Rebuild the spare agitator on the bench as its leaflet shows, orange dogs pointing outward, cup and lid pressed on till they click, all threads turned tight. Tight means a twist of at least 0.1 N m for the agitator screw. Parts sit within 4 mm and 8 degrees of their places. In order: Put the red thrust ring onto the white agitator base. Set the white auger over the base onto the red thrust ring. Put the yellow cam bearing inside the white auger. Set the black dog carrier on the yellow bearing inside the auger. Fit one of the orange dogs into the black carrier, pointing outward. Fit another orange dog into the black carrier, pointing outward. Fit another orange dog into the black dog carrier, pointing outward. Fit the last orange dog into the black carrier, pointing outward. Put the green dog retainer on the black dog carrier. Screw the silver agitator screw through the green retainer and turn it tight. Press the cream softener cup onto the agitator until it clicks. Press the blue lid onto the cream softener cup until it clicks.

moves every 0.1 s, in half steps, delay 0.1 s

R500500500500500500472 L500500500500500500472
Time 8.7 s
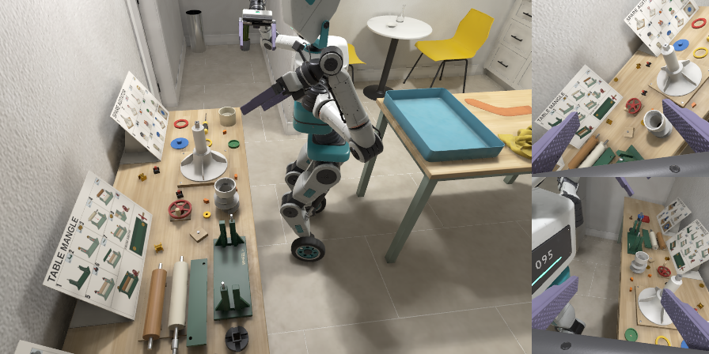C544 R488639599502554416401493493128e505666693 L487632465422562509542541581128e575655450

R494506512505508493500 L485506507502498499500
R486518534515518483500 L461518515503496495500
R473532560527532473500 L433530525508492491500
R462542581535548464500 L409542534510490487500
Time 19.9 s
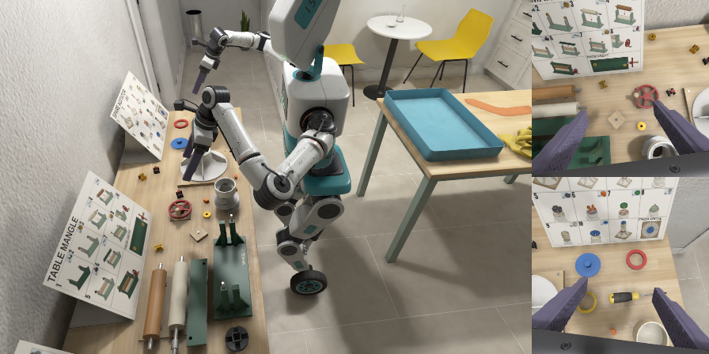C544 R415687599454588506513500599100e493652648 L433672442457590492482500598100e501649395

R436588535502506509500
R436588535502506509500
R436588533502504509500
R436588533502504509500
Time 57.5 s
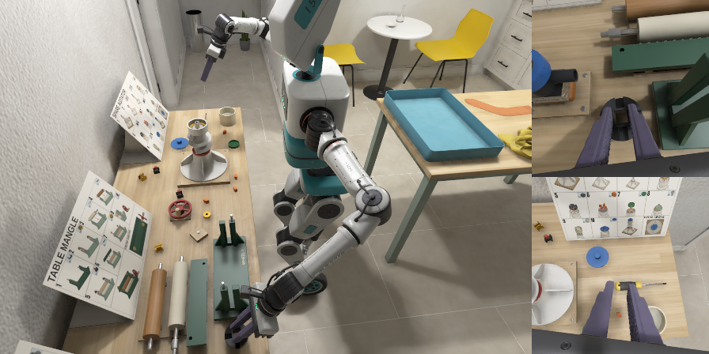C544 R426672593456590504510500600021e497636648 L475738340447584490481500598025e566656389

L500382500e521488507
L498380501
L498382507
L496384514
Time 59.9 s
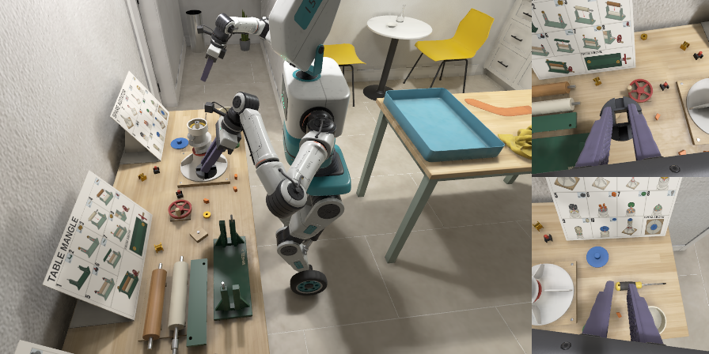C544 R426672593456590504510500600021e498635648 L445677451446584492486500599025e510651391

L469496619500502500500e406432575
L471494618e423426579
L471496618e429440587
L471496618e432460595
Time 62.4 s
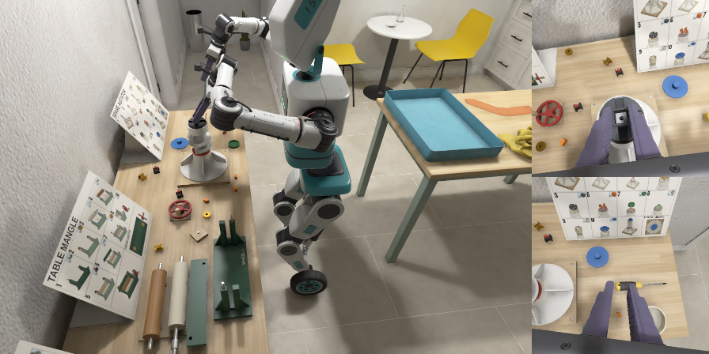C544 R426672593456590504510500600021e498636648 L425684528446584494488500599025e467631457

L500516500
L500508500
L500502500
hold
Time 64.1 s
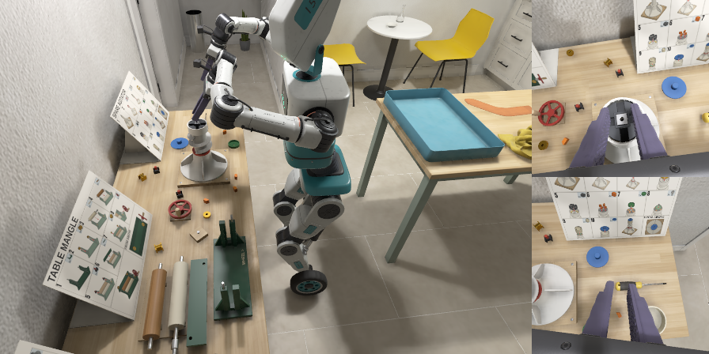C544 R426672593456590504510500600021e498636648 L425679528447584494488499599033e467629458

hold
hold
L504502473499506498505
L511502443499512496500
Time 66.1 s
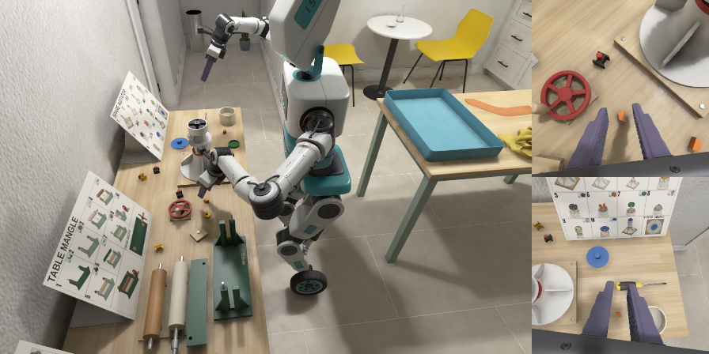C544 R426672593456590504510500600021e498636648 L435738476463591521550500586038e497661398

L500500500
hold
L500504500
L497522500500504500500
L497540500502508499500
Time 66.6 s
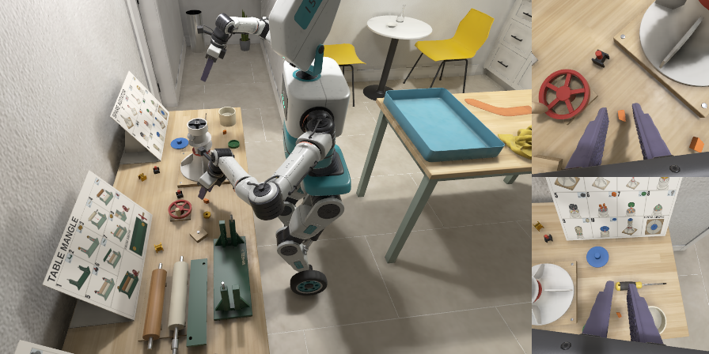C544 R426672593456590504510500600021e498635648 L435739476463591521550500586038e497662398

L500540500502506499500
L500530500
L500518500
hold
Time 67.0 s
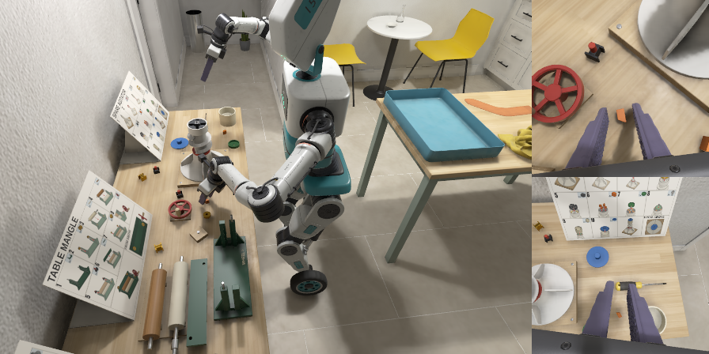C544 R426672593456590504510500600021e498635648 L434747476465591523553499584038e497665399

hold
hold
L500500500500500500462
hold
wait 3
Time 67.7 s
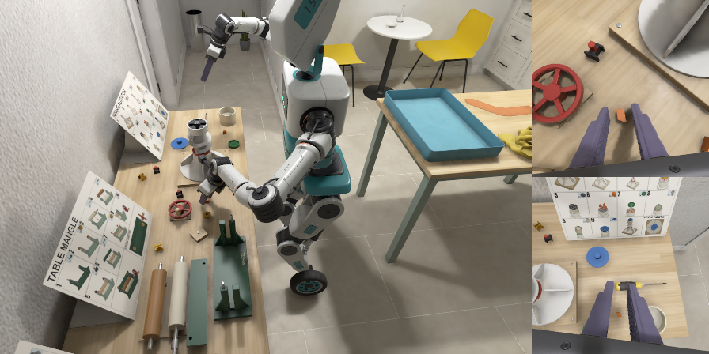C544 R426672593456590504510500600021e498635648 L434747476465591523553499585023e497666399

hold
hold
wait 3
L499476506500498500500
L498448514499494498500
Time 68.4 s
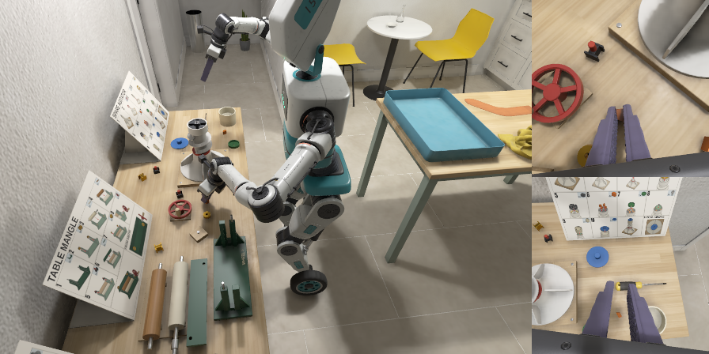C544 R426672593456590504510500600021e498635648 L434747476465591523553499585011e497666399

L498422527499488498500e476466511
L497404541499484498500
L497398551499480498500
L497400554499478498500
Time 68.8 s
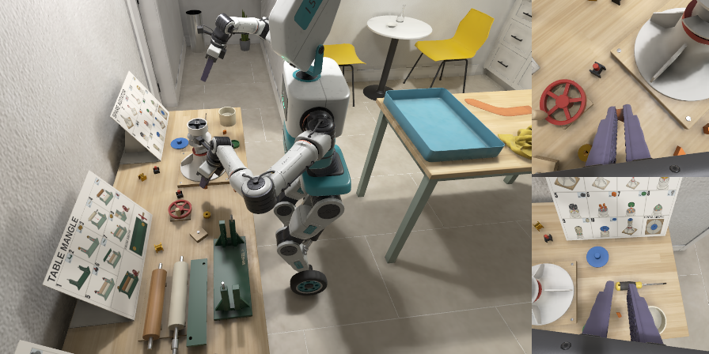C544 R426672593456590504510500600021e498636648 L434728483463591519544500590011e492660402

L496402557499476498500
L496404559500476497500e444448568
L494404561499476498500e448442572
L494404561500474500500e454442577
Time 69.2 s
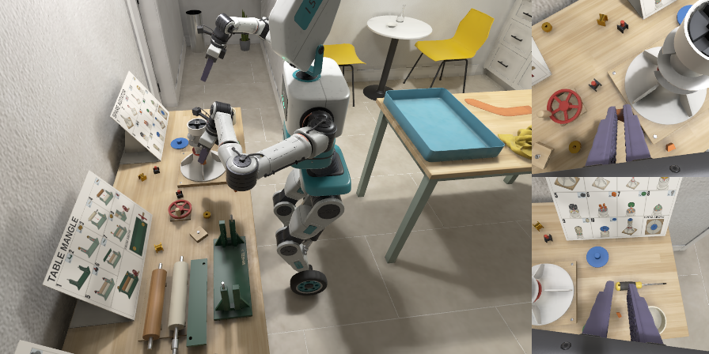C544 R426672593456590504510500600021e498636648 L433704497462592510525500597011e477647418

L496406562501474502500e462440581
L495410565501474502500
L495412571500474503500
L495420578500474503500
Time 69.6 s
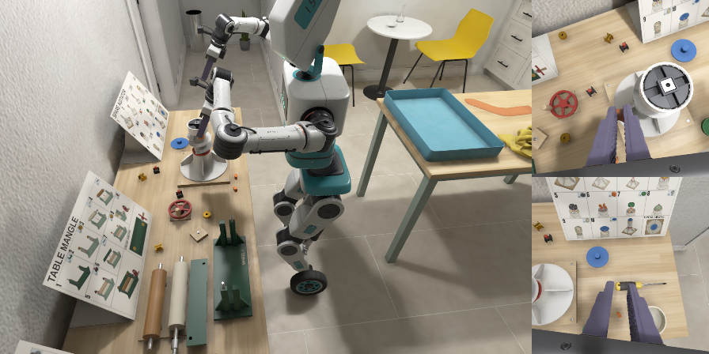C544 R426672593456590504510500600021e498635648 L432686510460592503507500600011e471637432

L496448585500474503500
L495480583501478504500
L495510555501488504500
L499526521501496502500
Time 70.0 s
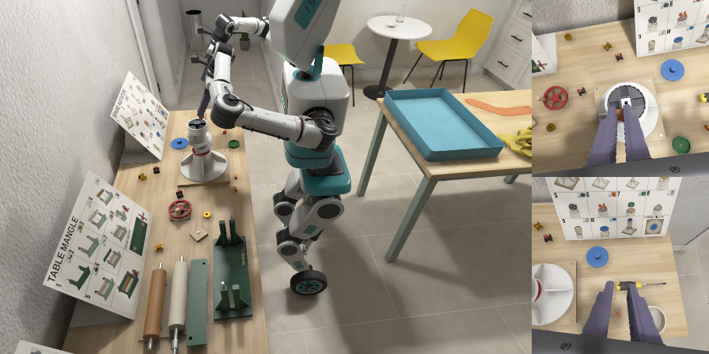C544 R426672593456590504510500600021e498635648 L431677528458591495488500599011e468627458

L498522501
hold
hold
hold
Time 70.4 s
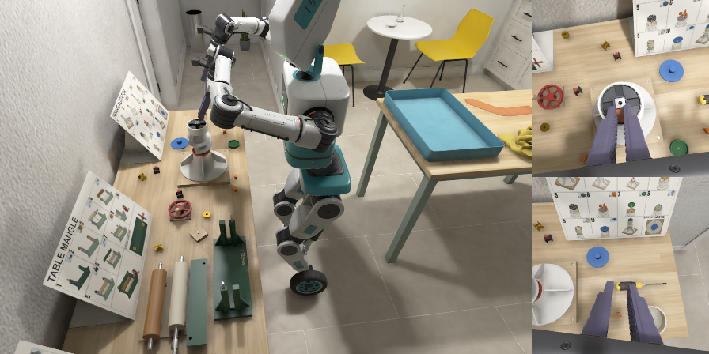C544 R426672593456590504510500600021e498635648 L431680529458591495488500599011e467629458

L501508502
L501516502
L501520502
L500518500
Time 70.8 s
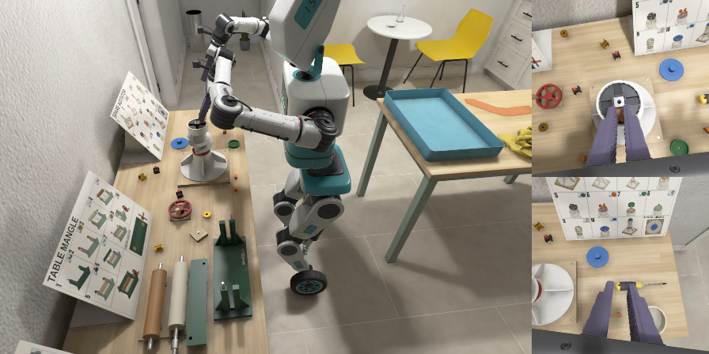C544 R426672593456590504510500600021e498635648 L431682529458591495488500599011e467630458

L499518498
L499516498
L500514500
L501510502
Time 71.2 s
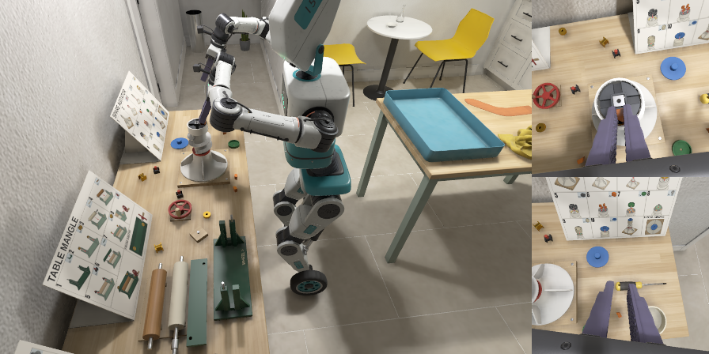C544 R426672593456590504510500600021e498635648 L431686529458591495488500599011e466632457

L500506500
hold
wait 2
L500500500500500500510
L500500500500500500508
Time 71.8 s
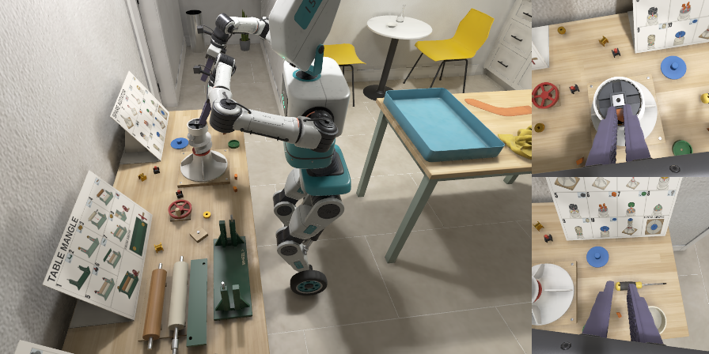C544 R426672593456590504510500600021e498635648 L431687529458591495488500599011e466632457

hold
hold
L500490500
L500472500
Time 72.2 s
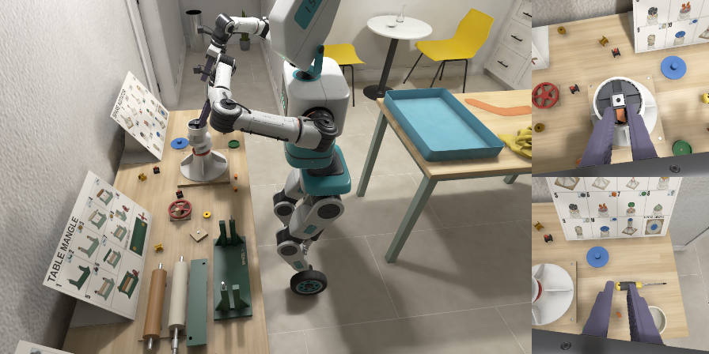C544 R426672593456590504510500600021e498635648 L431687529458591495488500599019e466632457

L501462502
L501466502
L500478500
L500490500
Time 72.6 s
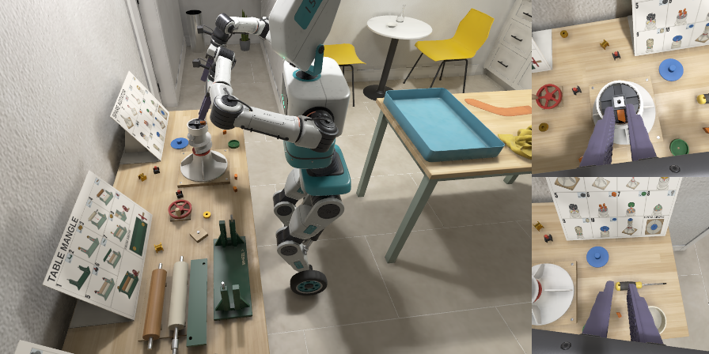C544 R427672593456590504510500600021e498635648 L431680529458591495488500599019e467629458

hold
hold
L518502478496512495519
L541508452490528487500
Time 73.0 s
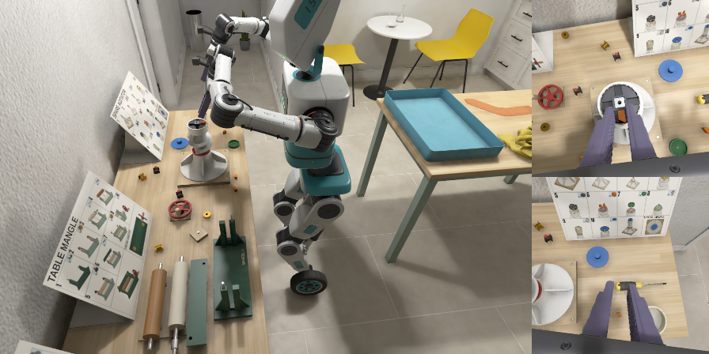C544 R426672593456590504510500600021e498635648 L432679528458591496490500599019e467629456

L561524429484544482500
L575542418480556478500
L575566420481564476500
L567586429484566474500
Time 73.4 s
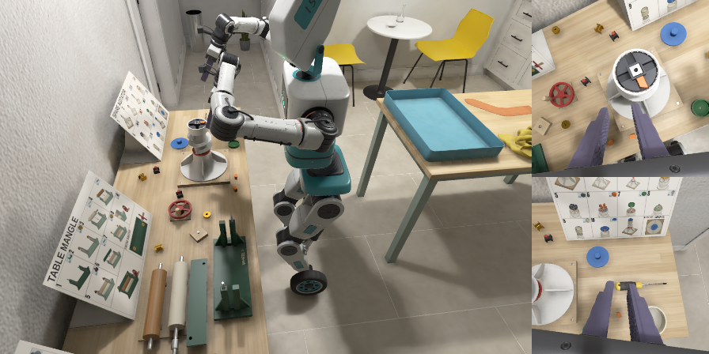C544 R426672593456590504510500600021e498636648 L444684515468595497520510597038e469632443

L555602444484564474500
L545612457489562476500
L538618465493558478500
L531620468495556481500
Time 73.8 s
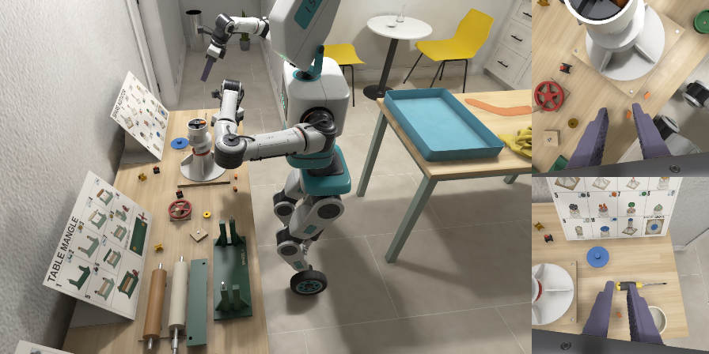C544 R426672593456590504510500600021e498636648 L456706502485599499566511574038e471646428

L527618473498550484500e516558472
L525610477499544486500e515550478
L518582484500530490500
L508554491501516494500
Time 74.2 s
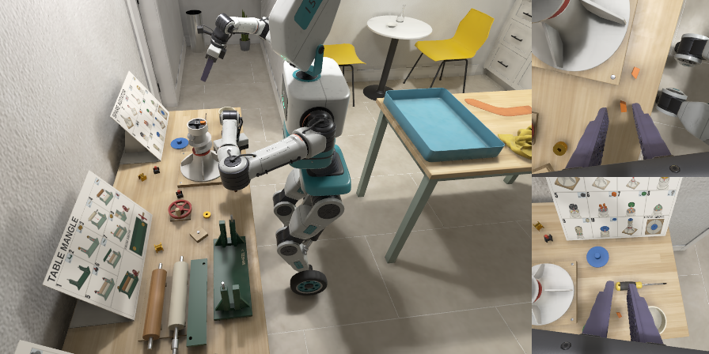C544 R426672593456590504510500600021e498636648 L463732496498600500590502543038e475659422

L503526498
L500506500500502500500
hold
hold
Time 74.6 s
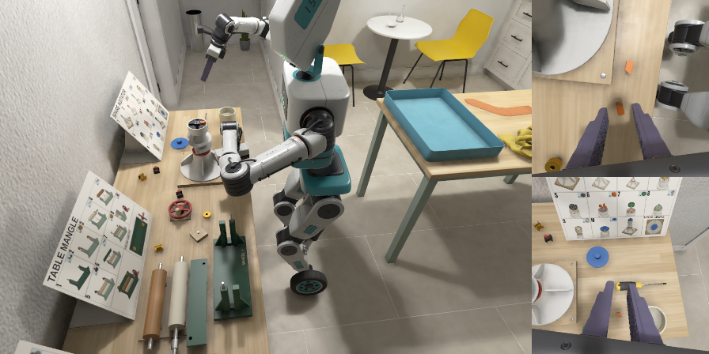C544 R426672593456590504510500600021e498635648 L464739495500600500593500536038e476663421

L500500500
hold
L500512497500496500500
L501532494500490500500
L499542493500488500500
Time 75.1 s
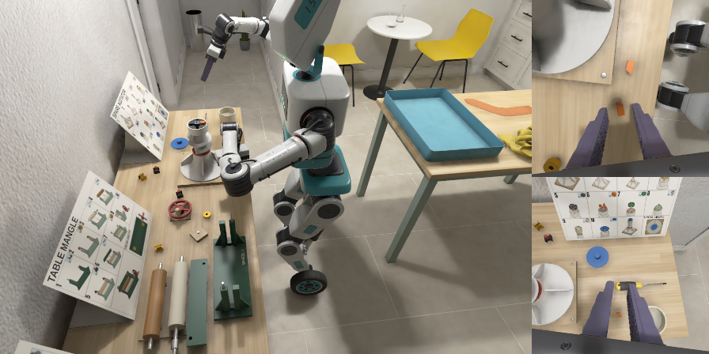C544 R426672593456590504510500600021e498635648 L464743494500600500592500539038e476665421

L501538494
L502526499
L500512500
L500502500
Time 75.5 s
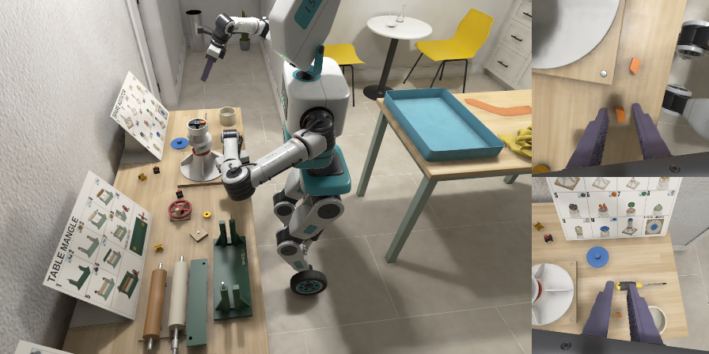C544 R426672593456590504510500600021e498635648 L464748494500600500591500542038e477668421

hold
hold
L500500500500500500462
hold
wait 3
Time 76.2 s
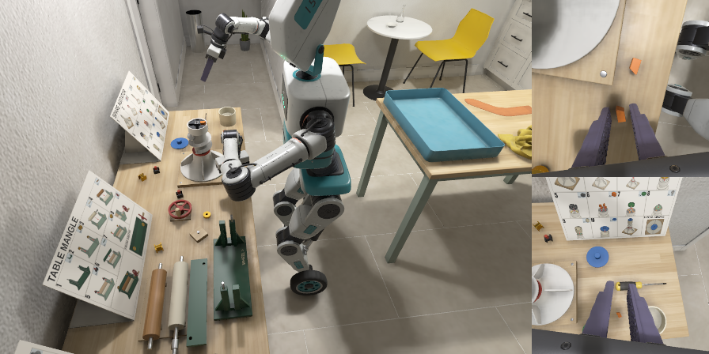C544 R426672593456590504510500600021e498635648 L464748494500600500591500542019e477668421

hold
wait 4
L498474504
L495444509500502500500
L488416520500504500500
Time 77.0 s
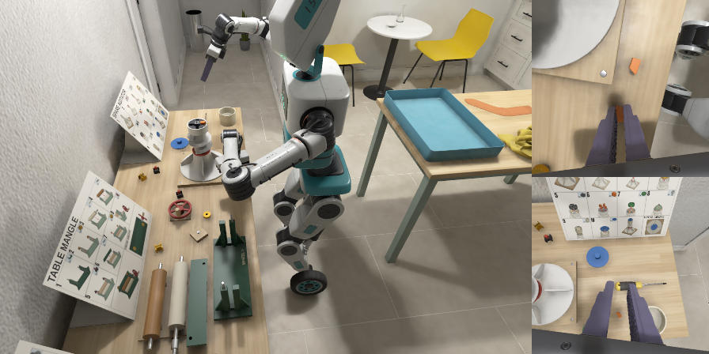C544 R426672593456590504510500600021e498635648 L464744494500600500591500542011e476665421

L482400529500508500500
L477392536499510498500
Re500500500 L477390539499510498500e477438541
L475392543500510500500
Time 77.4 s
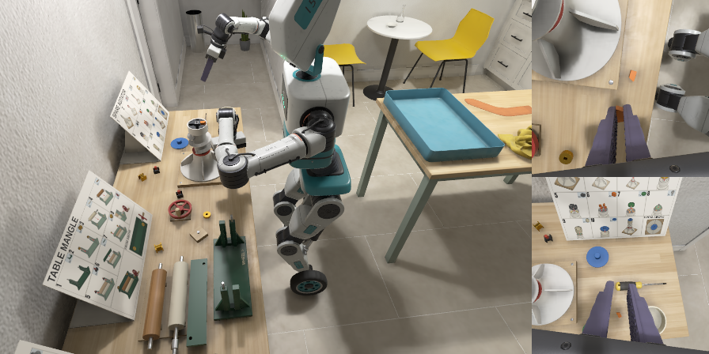C544 R426672593456590504510500600021e498635648 L460725500500600500593500537011e472657426

L474394544500512500500
L468396546500512500500
L463400550500512500500
L455408553500512500500e491440569
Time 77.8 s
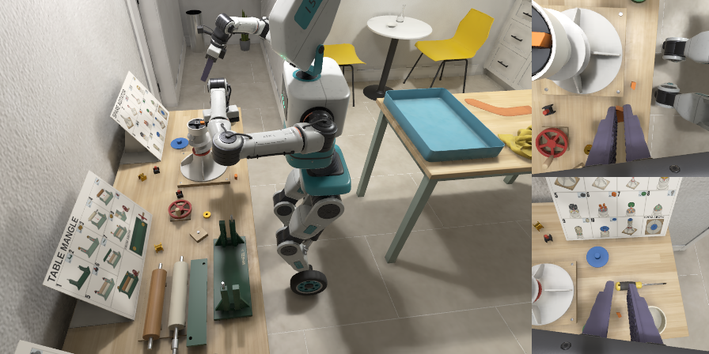C544 R426672593456590504510500600021e498635648 L454701509501600500596500529011e468644437

L444416558500512503500e499430572
L430432563500512503500e500446584
L421448565501512502500
L417468563501510502500
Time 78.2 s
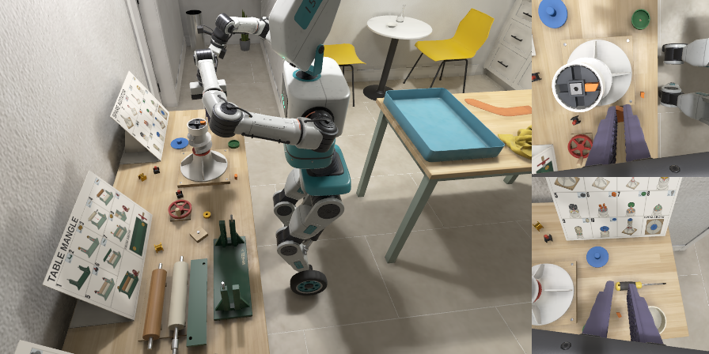C544 R427672593456590504510500600021e498635648 L442682522501600499598499520011e467631454

L421484558500510503500
L444504539
L471524518501502504500
L487524503
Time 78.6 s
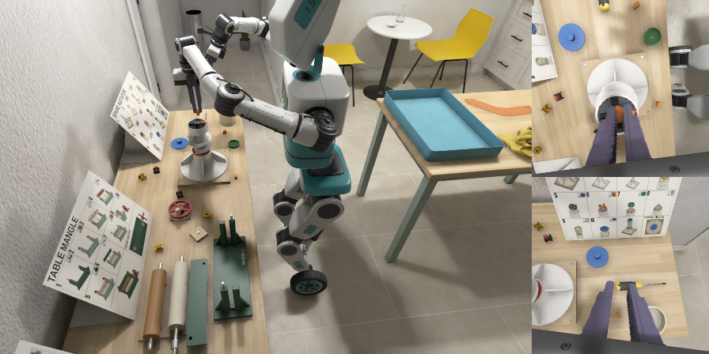C544 R426672593456590504510500600021e498635648 L427678534501600499599499513011e468629475

hold
hold
hold
L502510499
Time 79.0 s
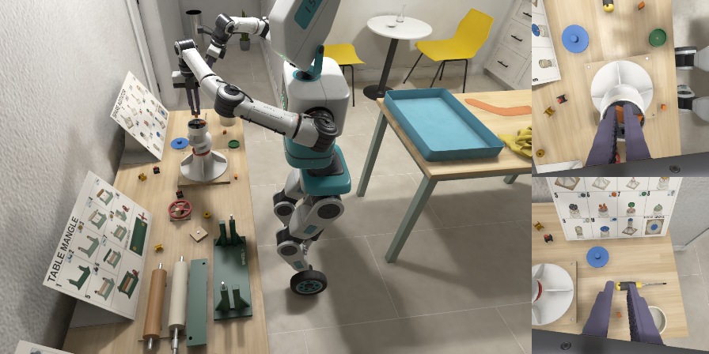C544 R426672593456590504510500600021e498635648 L425681535500600500599500512011e468631475

L502518499
L500520500
L500520500
L500518500
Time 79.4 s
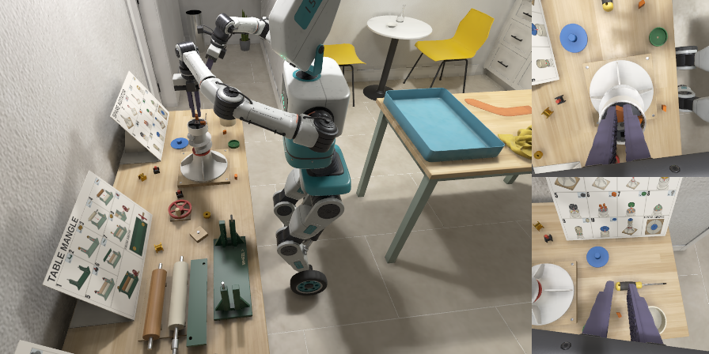C544 R426672593456590504510500600021e498635648 L426684535500600500599500512011e467632474

L500516500
L500514500
L500512500
hold
